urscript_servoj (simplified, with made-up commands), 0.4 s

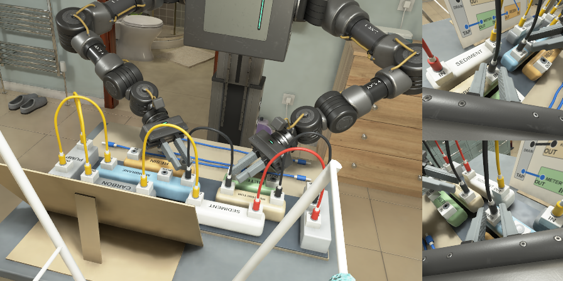R joints 75 29 -102 95 -5 -17 -98, 643 -4 107, 54 72 -44, 80 -61 0, 24. L joints 79 44 -107 101 -4 -13 -98, 638 135 108, 58 -65 -48, -75 -66 0, 21. Torso joints 781. Base. Camera 1370 210 648, -83 -17 -53, -25 96 9
right: servoj([1.3060, 0.5026, -1.7863, 1.6538, -0.0787, -0.2999, -1.7172])
right: rq_move(200)
left: servoj([1.3752, 0.7713, -1.8732, 1.7702, -0.0675, -0.2227, -1.7113])
left: rq_move(206)
set_torso([0.781])
set_base([0.000, 0.000, 0.0000])

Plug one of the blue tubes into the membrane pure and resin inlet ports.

right: servoj([1.5103, 0.6657, -1.8504, 1.8655, -0.3914, -0.2093, -1.5670])
left: servoj([1.5667, 0.7958, -1.9105, 1.9398, -0.4064, -0.2174, -1.5483])
left: rq_move(212)
